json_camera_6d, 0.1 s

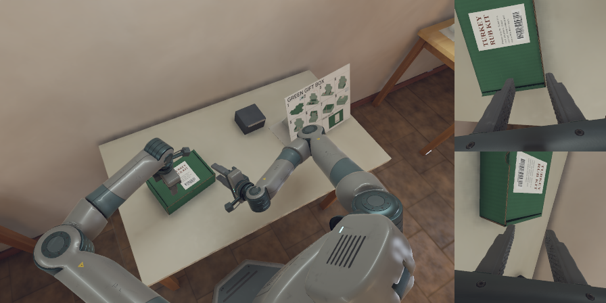R -40 83 1102, -55 -28 79, -31 -80 -51, 50. L -218 132 1036, -5 50 87, 62 69 -36, 50. Base. Camera 1149, 4 -52 -85
{"right": {"position": [-0.040, 0.083, 1.102], "rotation": [-0.776, 0.523, -0.354, -0.312, -0.805, -0.505], "gripper": 0.050}, "left": {"position": [-0.218, 0.132, 1.036], "rotation": [0.780, -0.520, 0.347, 0.623, 0.694, -0.361], "gripper": 0.050}, "base": [0.000, 0.000, 0.000]}

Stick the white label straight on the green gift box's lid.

{"right": {"position": [-0.035, 0.075, 1.099], "rotation": [-0.778, 0.522, -0.350, -0.318, -0.807, -0.497], "gripper": 0.050}, "left": {"position": [-0.222, 0.134, 1.029], "rotation": [0.780, -0.519, 0.350, 0.624, 0.691, -0.365], "gripper": 0.050}, "base": [0.000, 0.000, 0.000]}
